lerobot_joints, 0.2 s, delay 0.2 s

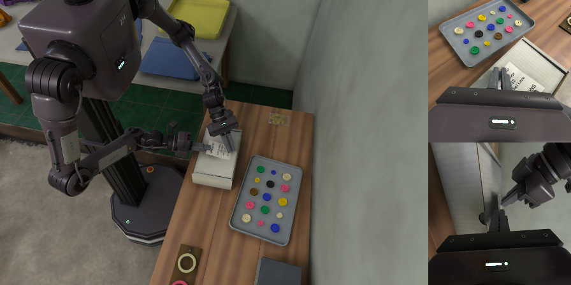R joints -5 28 -74 98 61 -5 -71, 397 -38 90, 96 19 -21, 20 4 98, 0. L joints 23 33 -56 100 -26 -33 46, 486 -19 90, 46 -54 -70, -76 -65 0, 5. Torso joints 943. Base. Camera 568 -634 997, -14 56 -81, 97 23 0
{"right_j1.pos": -4.7, "right_j2.pos": 27.6, "right_j3.pos": -73.8, "right_j4.pos": 97.8, "right_j5.pos": 60.9, "right_j6.pos": -5.0, "right_j7.pos": -70.7, "right_grip.pos": 0, "left_j1.pos": 22.9, "left_j2.pos": 32.9, "left_j3.pos": -56.3, "left_j4.pos": 99.8, "left_j5.pos": -26.1, "left_j6.pos": -32.7, "left_j7.pos": 45.9, "left_grip.pos": 5, "t1.pos": 943.2, "forward.pos": 0.0, "left.pos": 0.0, "turn_left.pos": 0.0}

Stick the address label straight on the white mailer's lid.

{"right_j1.pos": -4.8, "right_j2.pos": 28.0, "right_j3.pos": -73.9, "right_j4.pos": 98.7, "right_j5.pos": 60.9, "right_j6.pos": -5.3, "right_j7.pos": -71.1, "right_grip.pos": 9, "left_j1.pos": 22.7, "left_j2.pos": 32.8, "left_j3.pos": -56.6, "left_j4.pos": 99.3, "left_j5.pos": -25.7, "left_j6.pos": -32.4, "left_j7.pos": 45.6, "left_grip.pos": 7, "t1.pos": 943.0, "forward.pos": 0.0, "left.pos": 0.1, "turn_left.pos": 0.0}
